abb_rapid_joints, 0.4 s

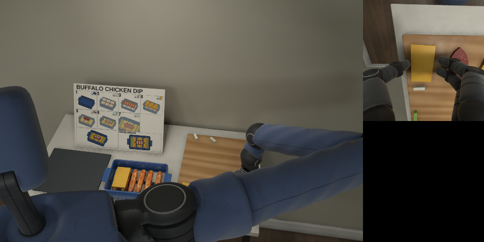R joints 76 89 -110 114 -58 -13 50, 443 -630 34, 0 1 -100, 48 88 1, 65, tips 0 -44 171, 15 43 173, -15 43 173. Torso joints 886. Camera -334 -163 1332, 69 -19 -70, -28 -96 -2
MoveAbsJ [76.1,88.6,-109.8,113.9,-58.2,-13.1,50.1], vmax, fine, tool0;
g_MoveTo 64.9;
Set_thumb [0.0,-44.3,171.2];
Set_index [15.2,43.2,172.9];
Set_middle [-15.2,42.9,172.7];
Set_torso [886.2];

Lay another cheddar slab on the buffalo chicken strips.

MoveAbsJ [74.8,87.9,-110.3,113.1,-56.3,-13.5,49.6], vmax, fine, tool0;
g_MoveTo 54.1;
Set_thumb [0.0,-39.0,162.7];
Set_index [15.2,36.9,164.7];
Set_middle [-15.2,37.9,164.7];
